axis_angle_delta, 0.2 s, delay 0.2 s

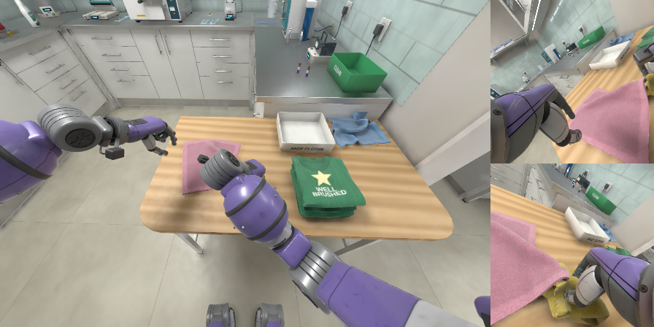R 456 -14 831, 1 -1 -100, 71 -70 1, 6, tips 16 33 123, 15 62 124, 7 45 62, -10 43 56. L 516 236 942, 17 -11 -98, -85 49 -21, 13, tips 15 -27 124, 16 -67 126, 6 -43 74, -10 -40 66. Base. Head 0 52. Camera 161 0 1309, 62 0 -78, 0 -100 0

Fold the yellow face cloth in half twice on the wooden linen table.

right position: 0.4 -0.2 1.8; rotation: -0.73 -0.68 -0.01 2.6; gripper: 0.0; thumb: 0.1 0.8 -0.2; index: 0.1 -0.8 -0.2; middle: 0.0 0.0 0.1; ring: -0.1 0.0 0.0
left position: 0.0 0.0 0.0; gripper: 1.3; thumb: 0.0 0.0 0.0; index: 0.0 0.0 0.0; middle: 0.0 0.0 0.0; ring: 0.0 0.0 0.0
base: 0.0 0.0 0.0
